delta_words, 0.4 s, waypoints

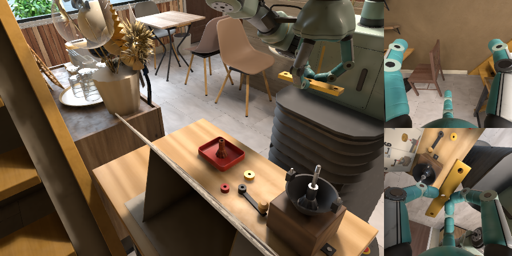R 216 225 456, 1 100 0, 76 -1 65, 16, tips 0 -26 133, 8 7 131, -8 8 131. L 437 158 77, -74 7 -67, -63 -43 64, 142, tips 0 82 147, 71 -41 147, -71 -41 147. Base. Camera 540, -4 57 82, 100 7 0

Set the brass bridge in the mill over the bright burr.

R right 7 down 27 near 90 cw 2 close 14t500511495i501491497m500490497 L down 1 near 1 tipaway 0 B500500500
